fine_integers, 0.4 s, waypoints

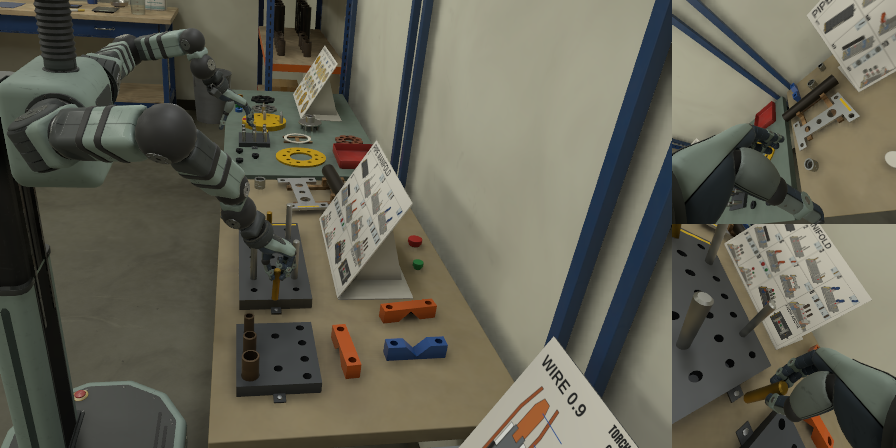R 497 -186 113, -1 -1 -100, 95 31 -2, 8, tips 13 27 104, 21 49 106, 5 47 105, -8 36 47. L 411 429 253, 0 0 -100, -91 -42 0, 81, tips 13 10 103, 18 -89 104, 3 -89 105, -11 -90 102. Base. Camera 400 -1251 808, 18 87 -46, 98 -16 8
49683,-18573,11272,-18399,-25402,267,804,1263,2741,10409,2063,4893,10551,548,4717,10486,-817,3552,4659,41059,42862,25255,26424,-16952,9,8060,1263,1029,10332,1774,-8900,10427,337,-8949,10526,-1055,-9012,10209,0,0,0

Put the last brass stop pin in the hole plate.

49983,-12211,10832,-15935,-26949,321,0,1342,3915,10035,1867,4119,10265,479,4255,10262,-813,3514,4685,41084,42947,25203,26411,-16945,17,8060,1259,1028,10332,1776,-8899,10427,337,-8948,10526,-1057,-9014,10209,7,0,0
